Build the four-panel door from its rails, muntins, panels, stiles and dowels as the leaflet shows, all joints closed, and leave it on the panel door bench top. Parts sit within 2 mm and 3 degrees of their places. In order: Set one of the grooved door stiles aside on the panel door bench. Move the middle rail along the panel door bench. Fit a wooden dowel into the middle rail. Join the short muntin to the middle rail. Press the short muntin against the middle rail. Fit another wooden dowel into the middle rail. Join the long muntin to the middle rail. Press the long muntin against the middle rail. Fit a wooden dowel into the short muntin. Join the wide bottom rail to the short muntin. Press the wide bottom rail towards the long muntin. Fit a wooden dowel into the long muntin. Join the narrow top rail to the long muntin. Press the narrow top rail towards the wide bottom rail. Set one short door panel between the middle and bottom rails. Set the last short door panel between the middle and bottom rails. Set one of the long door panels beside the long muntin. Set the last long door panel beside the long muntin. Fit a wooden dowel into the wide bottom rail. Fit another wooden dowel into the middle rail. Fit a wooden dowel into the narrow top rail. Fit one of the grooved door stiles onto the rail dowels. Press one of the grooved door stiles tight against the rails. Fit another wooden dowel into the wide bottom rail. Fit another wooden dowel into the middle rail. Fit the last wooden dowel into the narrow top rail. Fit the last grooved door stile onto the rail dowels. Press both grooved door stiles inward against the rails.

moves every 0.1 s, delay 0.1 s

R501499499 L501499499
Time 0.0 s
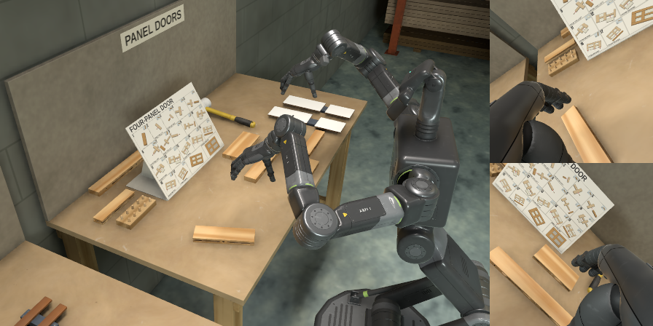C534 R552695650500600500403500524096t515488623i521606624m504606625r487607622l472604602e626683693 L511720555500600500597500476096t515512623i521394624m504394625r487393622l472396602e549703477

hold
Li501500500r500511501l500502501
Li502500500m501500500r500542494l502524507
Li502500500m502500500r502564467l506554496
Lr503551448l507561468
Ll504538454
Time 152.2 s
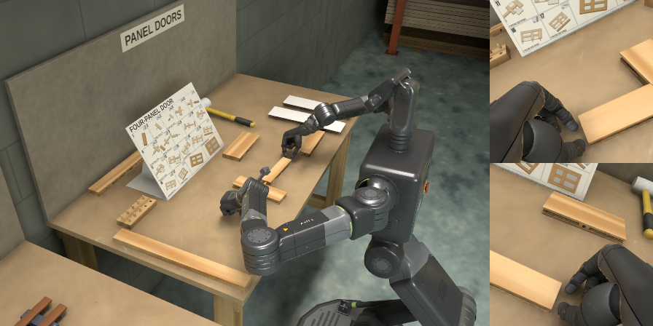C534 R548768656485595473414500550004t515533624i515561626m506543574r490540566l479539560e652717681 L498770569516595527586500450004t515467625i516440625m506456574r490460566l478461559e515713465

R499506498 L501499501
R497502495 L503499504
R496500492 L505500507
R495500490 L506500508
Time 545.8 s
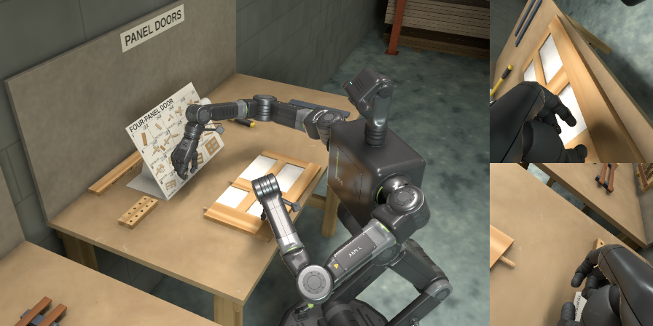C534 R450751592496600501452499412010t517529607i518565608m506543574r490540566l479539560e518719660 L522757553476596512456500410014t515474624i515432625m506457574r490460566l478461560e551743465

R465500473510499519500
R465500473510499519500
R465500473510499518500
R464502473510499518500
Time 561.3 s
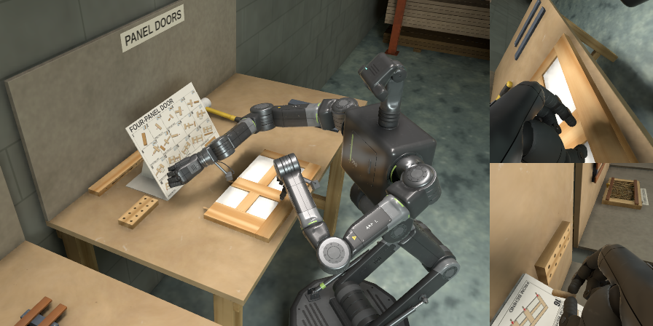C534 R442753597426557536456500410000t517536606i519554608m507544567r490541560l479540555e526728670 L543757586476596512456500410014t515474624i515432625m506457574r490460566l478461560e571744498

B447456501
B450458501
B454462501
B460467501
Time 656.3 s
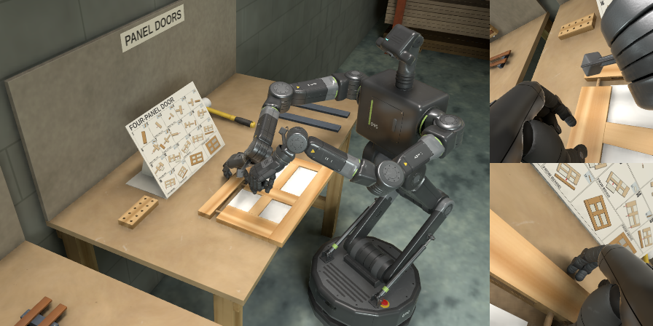C534 R497770618510596525416494554065t511508624i524589625m506587625r490541563l478540556e537708667 L517742564500600500598500517014t515474624i515432625m506457574r490460566l478461560e614721555

R504496499t510485499i500498500r500499502 L513499493
R503486499t510486499l500500502 L523499488e518506481
R503475498 L532499485
R502470499t502494499r500500501 L534499484
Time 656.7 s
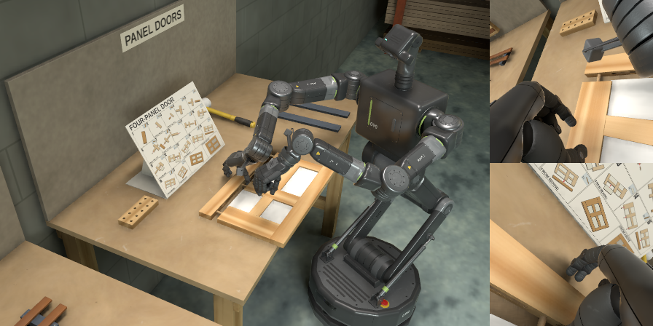C534 R497767619510596525416494554074t521498624i524586625m507587625r490540565l478540558e536707667 L523742561500600500598500518014t515474624i515432625m506457574r490460566l478461560e617722551

R501474500t499497499l501499501 L529499487
R500482501t495508501 L519500492
Rt494513501 L508499497
Rt495512501
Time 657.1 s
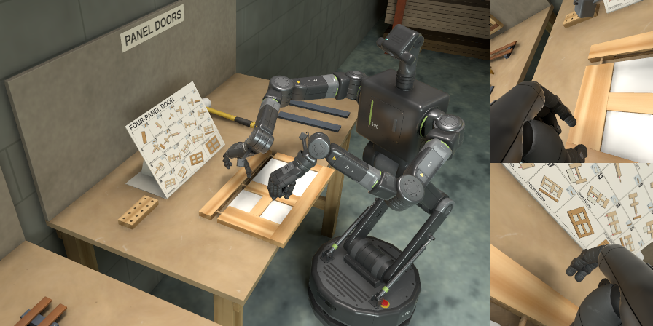C534 R497758618509596525416494554071t518500624i524586625m507587625r490540566l479539560e536702668 L533742556500600500598500518014t515474624i515432625m506457574r490460566l478461560e627726543

hold
L501499500
hold
Rt499499500i499503501m499494498
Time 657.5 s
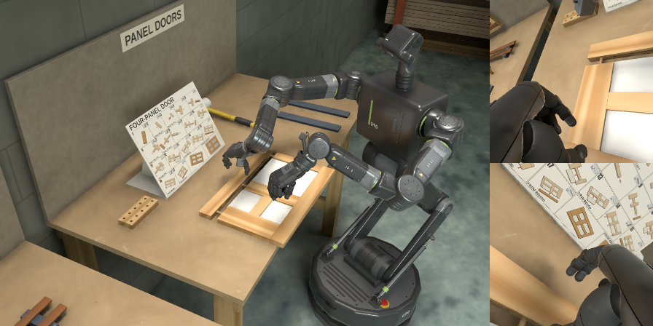C534 R497758618509596525416494554065t516507625i524586625m507587625r490540566l479539560e536702668 L533742556500600500598500517014t515474624i515432625m506457574r490460566l478461560e627726543

Rt500493501i497510501m498478490
Rt500486500i494514500m499464472
Rt500484498i494513498m500465460
Rt500488498i495509498m503480462 L501499501
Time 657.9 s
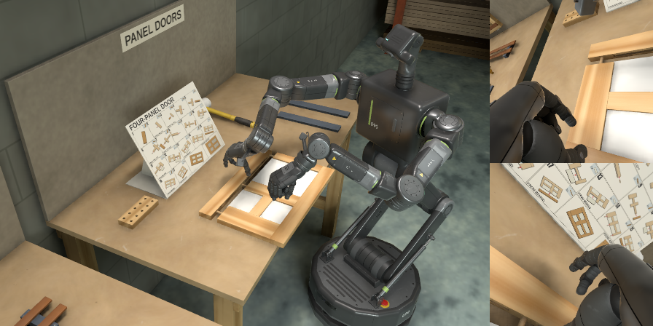C534 R497758619509596525416494554066t515496625i519599626m503556606r490540566l479539560e536702668 L533742556500600500598500517014t515474624i515432625m506457574r490460566l478461560e627726543

Ri497505498m502493477
Rm500499491
Rm500500497
hold
Rm500500499
hold
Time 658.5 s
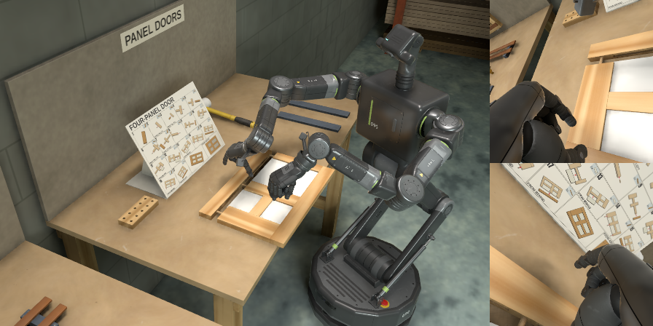C534 R497758618509596525416494554072t515488623i515605624m506544575r490540566l479539560e536702668 L533742556500600500598500517014t515474624i515432625m506457574r490460566l478461560e627726543

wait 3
B501501499
B507507492
B516517482
B526528470
B534537462
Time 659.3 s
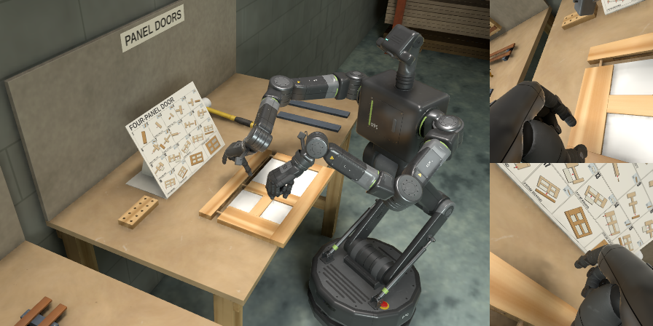C534 R496758619510596525417494556072t515488623i515605624m506544575r490540566l479539560e536702666 L530741557500600500599500515014t515474624i515432625m506457574r490460566l478461560e623726540

B541542455
R500499499 B544545452
B544545452
B540542455
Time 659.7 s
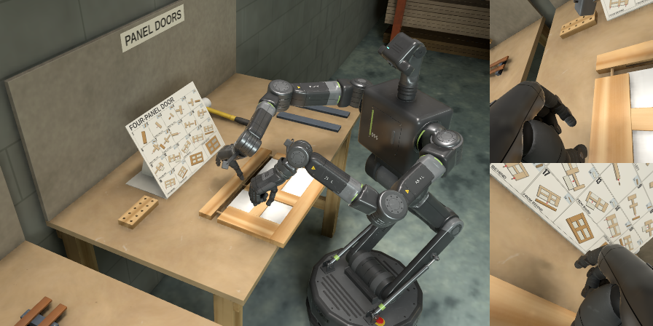C534 R488758614513596524425493565072t515488623i515605624m506544575r490540566l479539560e535702657 L515742547500600501600500503014t515474624i515432625m506457574r490460566l478461560e606726521

B535536461
B526527471
B516517482
hold
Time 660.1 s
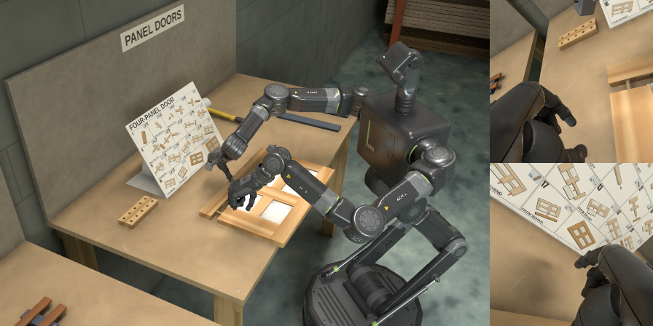C534 R480758611516596523433493574072t515488623i515605624m506544575r490540566l479539560e532702650 L499742542500600501600500491014t515474624i515432625m506457574r490460566l478461560e585726505

hold
hold
hold
hold
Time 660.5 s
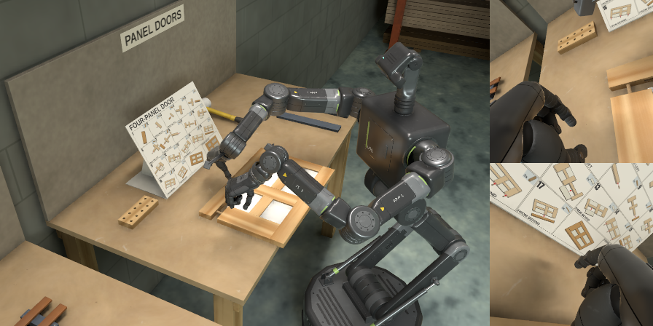C534 R481758613515596522433494574072t515488623i515605624m506544575r490540566l479539560e532702650 L499741544500600500600500490014t515474624i515432625m506457574r490460566l478461560e585726505

hold
hold
hold
hold
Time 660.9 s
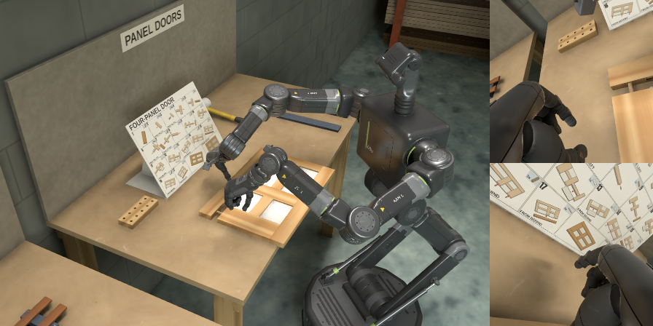C534 R480758612516596522433494574072t515488623i515605624m506544575r490540566l479539560e532702650 L499742543500600500600500491014t515474624i515432625m506457574r490460566l478461560e585726505

hold
hold
hold
hold
